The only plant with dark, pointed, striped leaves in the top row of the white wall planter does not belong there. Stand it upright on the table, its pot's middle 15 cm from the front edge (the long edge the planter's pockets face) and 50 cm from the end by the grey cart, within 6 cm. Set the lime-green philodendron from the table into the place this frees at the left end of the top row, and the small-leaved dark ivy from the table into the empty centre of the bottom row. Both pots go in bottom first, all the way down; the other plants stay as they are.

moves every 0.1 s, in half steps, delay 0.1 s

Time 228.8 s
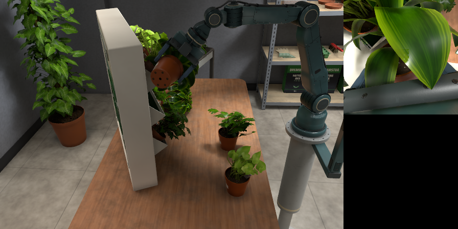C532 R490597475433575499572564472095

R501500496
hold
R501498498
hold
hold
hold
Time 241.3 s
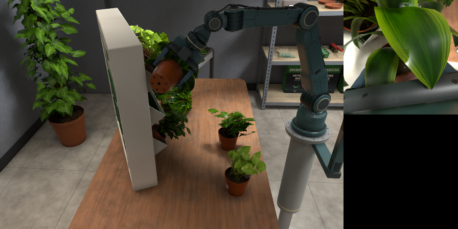C532 R489598469433574500571564472095

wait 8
R502496494
hold
hold
hold
hold
hold
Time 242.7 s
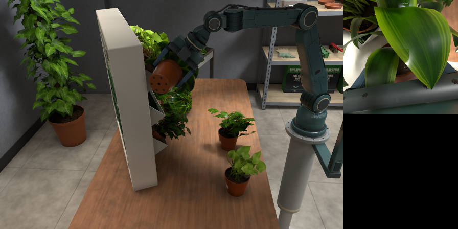C532 R489599469433575500572564472095

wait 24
R502492494
R504492495
R505492494
R505492494
R505490494
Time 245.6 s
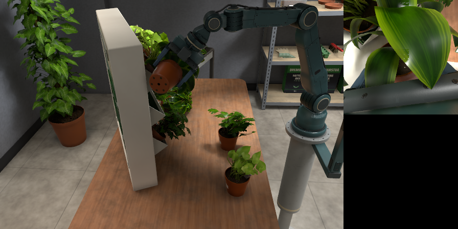C532 R489599469433575500572564472095

R507490495
hold
R507490495
hold
hold
hold
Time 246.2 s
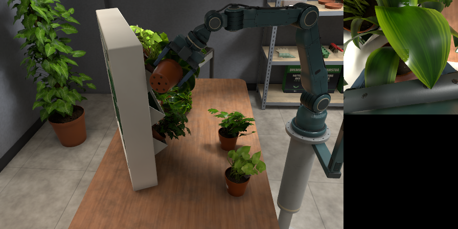C532 R490598470433575500572564472095

hold
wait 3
R504492495499498502492
R504492498
R503492503
R501492508
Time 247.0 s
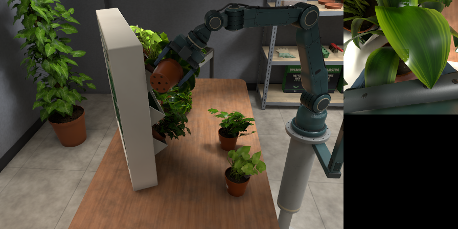C532 R490598470433575499572564472095

R497494513
R496496517
R497498519
R499498517
R500494513
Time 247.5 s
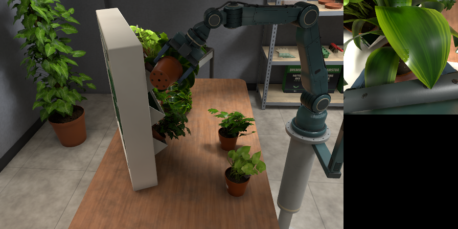C532 R490597474433574499572564472095

R504492511
R508490509
R509490508
R510490506
R510490506
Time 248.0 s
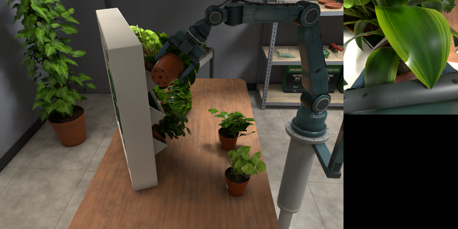C532 R491595476433574499571564472095

R512490505
R510490503
R510492501
R510492501
R508492499
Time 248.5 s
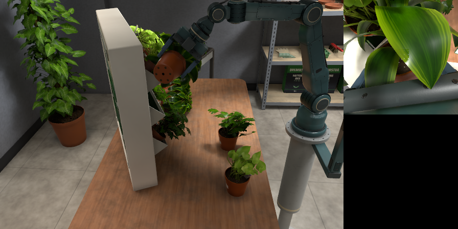C532 R493594477433574499571564472095

R508492499
R508492499
hold
hold
R503496500
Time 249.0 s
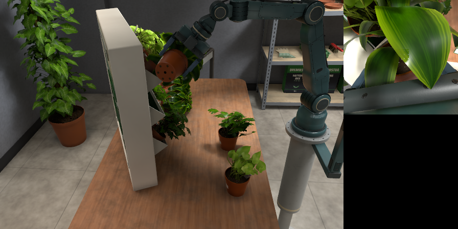C532 R494593477433574499572564472095

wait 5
R503498497
hold
R501498496
R501498493
R501500493
R502500491
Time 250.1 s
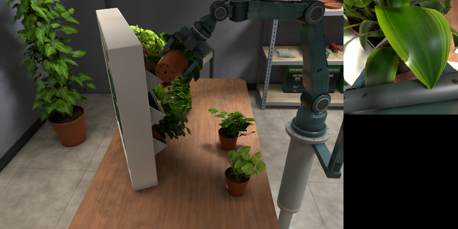C532 R494593476433574499571564472095

R502502491
R501502490
R502502491
R501502490
R502502488
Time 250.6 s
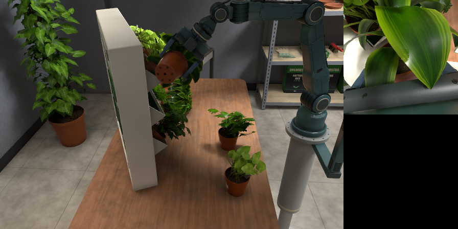C532 R494593475433574499571565472095

R502502488
R502502491
R502502491
R502504491
R501504490
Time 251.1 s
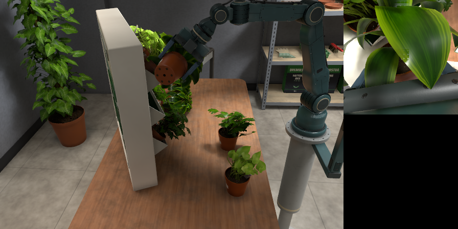C532 R494594473432573500571565472095

R499504492
R499504492
R499504492
R499504492
R499504492
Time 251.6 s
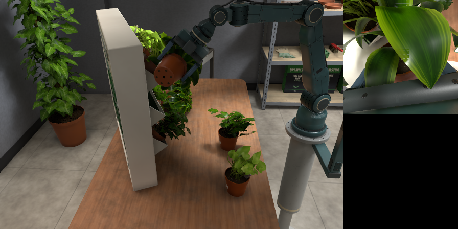C532 R493595472433574499571565472095

R499502492
R499502492
hold
R501502496
hold
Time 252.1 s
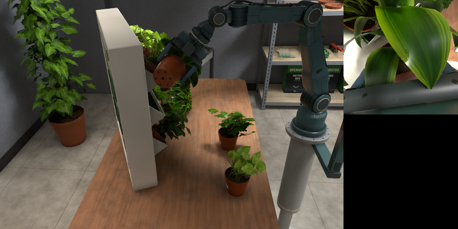C532 R492596471433574499571565472095

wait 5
R501500496
R501502496
R500502494
hold
R500502494
hold
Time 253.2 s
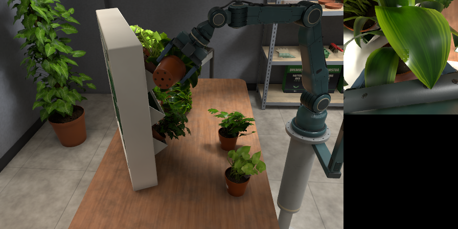C532 R492596471433574499571565472095

R500502494
hold
R500502494
hold
R501502496
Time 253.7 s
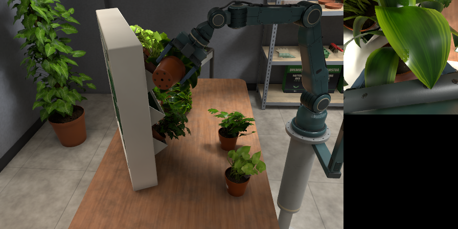C532 R492596470433574499571565472095

R501502496
R500502494
hold
R501502496
hold
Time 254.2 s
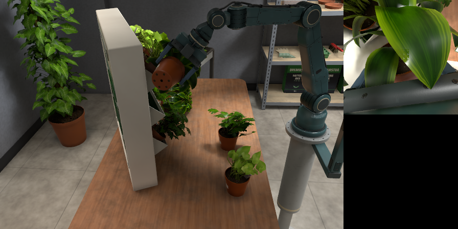C532 R491597470433574499571565472095

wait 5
R501500496
hold
R501502496
R500502494
hold
hold
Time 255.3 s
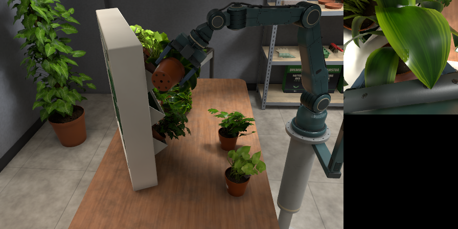C532 R491597469433574500571565472095

R501500496
hold
R500500494
hold
R500500494
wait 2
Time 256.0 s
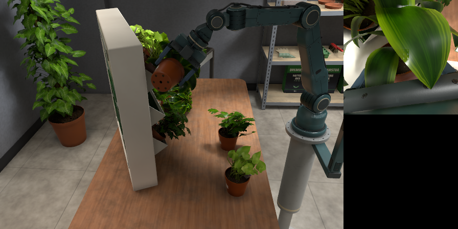C532 R491597469433574500571564472095

R501500496
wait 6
R500500494
hold
hold
hold
hold
R501498493
hold
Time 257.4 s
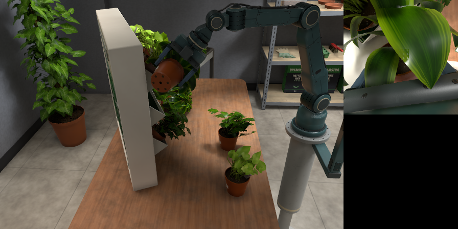C532 R491598469433574500571564472095

hold
R501498493
hold
hold
hold
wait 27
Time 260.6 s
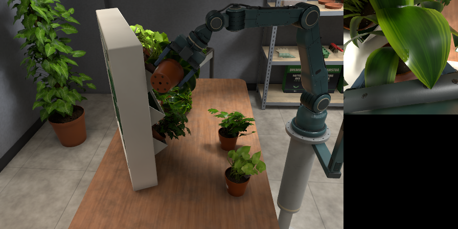C532 R490598468433574500571564472095

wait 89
R502498491
hold
hold
hold
hold
hold
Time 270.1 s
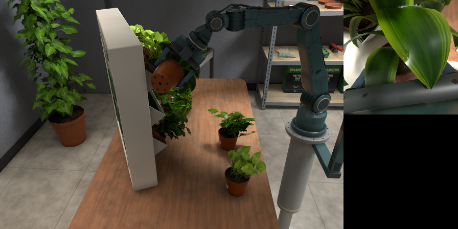C532 R490598468433574500571564472095

hold
R503496490
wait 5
R505496494
R507496495
R508496496
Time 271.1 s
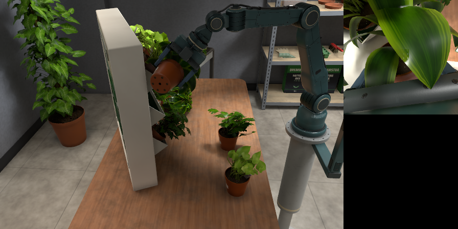C532 R491598468433574500571564472095

R508496496
R508498496
R508498496
R510498498
R510498498
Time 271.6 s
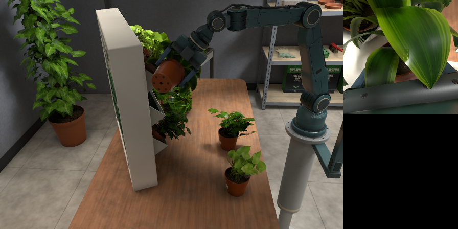C532 R491598469432574500571565472095

R510498498
R510498498
R510498498
R510498498
hold
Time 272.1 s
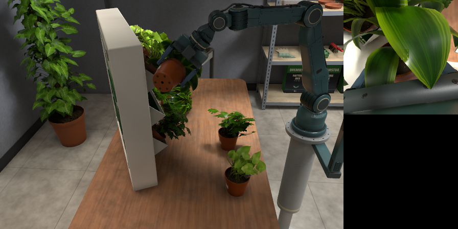C532 R492598470432573500571565472095

hold
hold
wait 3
R504496495
hold
R504494495
